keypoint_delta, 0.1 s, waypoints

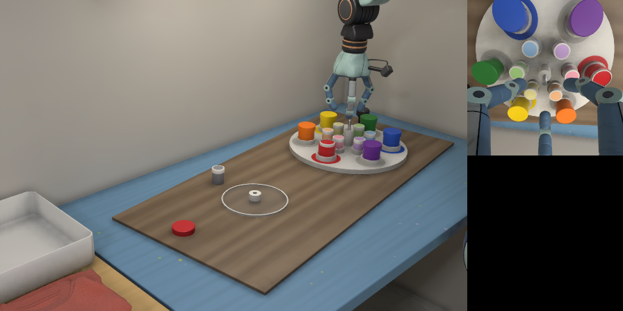R 296 507 1436, 0 100 1, -91 0 -41, 58, tips 0 -37 146, 32 18 146, -32 18 146. Base. Camera 628, 1 41 91, 100 -1 0

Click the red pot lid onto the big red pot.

R447494443504501502496500498t500500500i500500500m500499500 B500500500
